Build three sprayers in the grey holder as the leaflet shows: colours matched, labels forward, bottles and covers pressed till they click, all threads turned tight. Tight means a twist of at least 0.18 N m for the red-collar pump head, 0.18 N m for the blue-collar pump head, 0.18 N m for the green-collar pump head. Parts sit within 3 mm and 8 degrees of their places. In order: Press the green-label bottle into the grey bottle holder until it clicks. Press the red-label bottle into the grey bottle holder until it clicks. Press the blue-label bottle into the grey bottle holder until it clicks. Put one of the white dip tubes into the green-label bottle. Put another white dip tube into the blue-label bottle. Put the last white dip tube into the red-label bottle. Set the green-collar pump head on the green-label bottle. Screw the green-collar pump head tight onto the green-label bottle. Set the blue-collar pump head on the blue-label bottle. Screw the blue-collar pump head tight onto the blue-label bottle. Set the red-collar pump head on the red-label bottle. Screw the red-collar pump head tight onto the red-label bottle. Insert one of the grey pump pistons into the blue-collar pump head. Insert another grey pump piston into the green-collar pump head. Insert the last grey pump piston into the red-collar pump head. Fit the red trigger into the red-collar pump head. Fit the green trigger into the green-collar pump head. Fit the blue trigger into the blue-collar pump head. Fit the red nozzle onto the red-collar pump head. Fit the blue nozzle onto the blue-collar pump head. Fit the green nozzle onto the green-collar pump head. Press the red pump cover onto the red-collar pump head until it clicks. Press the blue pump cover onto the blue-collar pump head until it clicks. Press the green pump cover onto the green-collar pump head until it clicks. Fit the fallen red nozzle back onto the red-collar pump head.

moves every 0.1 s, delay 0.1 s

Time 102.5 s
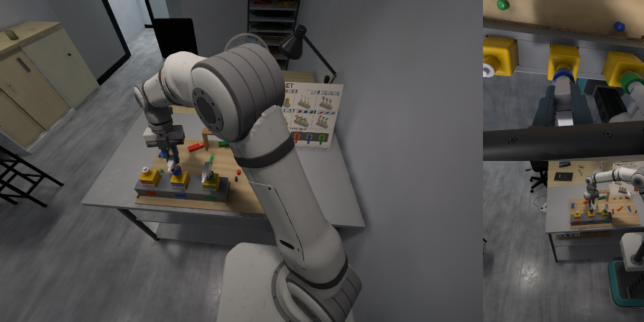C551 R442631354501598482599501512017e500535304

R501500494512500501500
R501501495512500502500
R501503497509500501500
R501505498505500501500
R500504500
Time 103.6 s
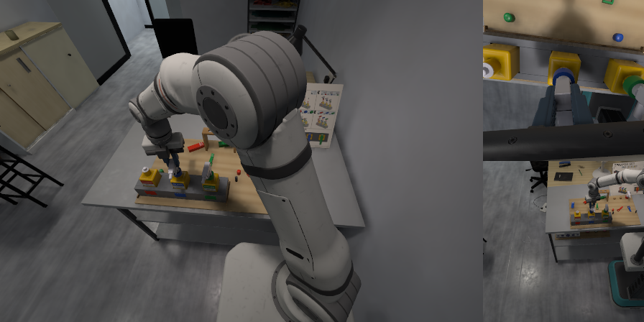C551 R442633352499600499600501509017e503530298

R501501501500527500500
R501501501500538500500
R501501501500547500500
R501501500500551500500
R501501500500553500500
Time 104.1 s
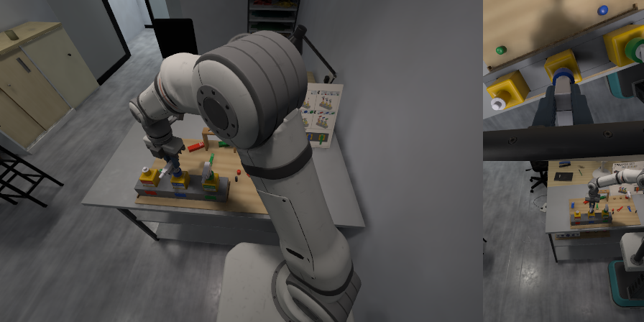C551 R442633352499600500584501446017e503530297

R501501500500552500500
R501501501499548500500
R501501501499543500500
R501501500500533500500
R501501501500522500500
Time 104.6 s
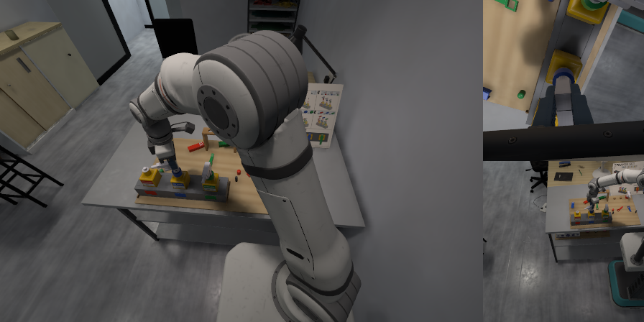C551 R442633352499600500521500402017e503530297

R501501501499511500500
hold
hold
R501501501500500500511
hold
hold
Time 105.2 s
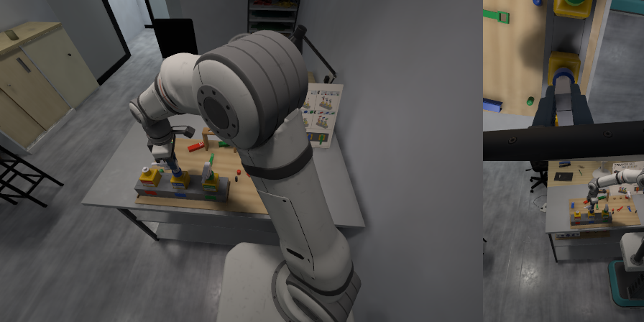C551 R442633352499600500512500401017e503530297

hold
hold
hold
R502499500
R517494502
